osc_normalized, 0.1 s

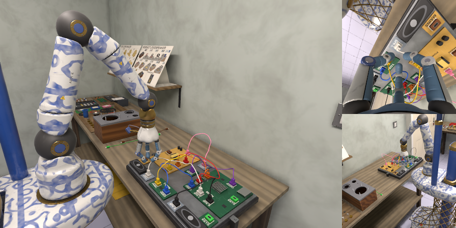R 378 -11 139, 0 0 -100, 100 8 0, 23, tips 0 -19 146, 17 9 146, -17 10 147. Base. Camera 17 -637 588, 57 75 -33, 80 -60 2

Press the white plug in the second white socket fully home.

[0.002, 0.000, -0.041, 0.000, 0.000, 0.000, 0.69, 0.000, 0.000, 0.000, 0.000, 0.000, 0.000, 0.000, 0.000, 0.000, 0.000, 0.000, 0.000]
